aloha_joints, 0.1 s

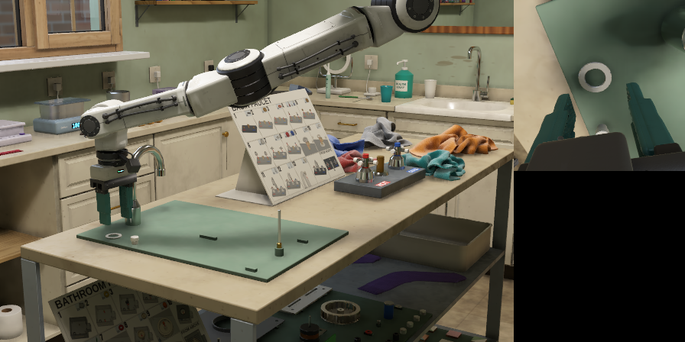R joints -37 67 83 33 -72 -75 25, 940 158 60, -1 -1 -100, -37 -93 1, 52. Torso joints 584. Base. Camera 190 1589 529, 27 -94 -23, -96 -28 0
[-0.642, 1.165, 1.443, 0.579, -1.249, -1.309, 0.429, 0.55, 0.584, 0.000, 0.000, 0.000]

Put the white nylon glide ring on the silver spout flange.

[-0.571, 1.150, 1.413, 0.437, -1.246, -1.257, 0.463, 0.55, 0.584, 0.000, 0.000, 0.000]
